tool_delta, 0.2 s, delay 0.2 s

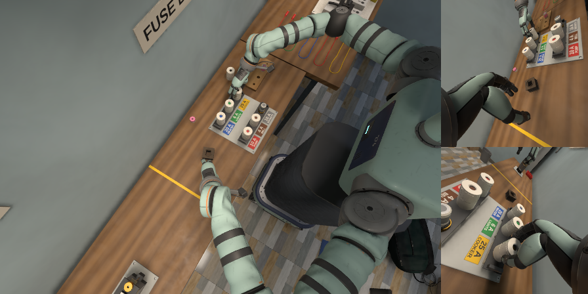R 87 783 488, 1 100 1, -72 1 -69, 28, tips 13 18 104, 18 58 105, 4 59 105. L -20 708 123, 0 100 0, 33 0 -95, 46, tips 13 -10 104, 18 -69 105, 4 -69 105. Base. Camera 860, 2 95 30, 100 -2 0

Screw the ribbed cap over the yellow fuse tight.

R500501501499501600485t502522493i499484495m501491497 L499500500500500500500t500500500i500500500m500499500
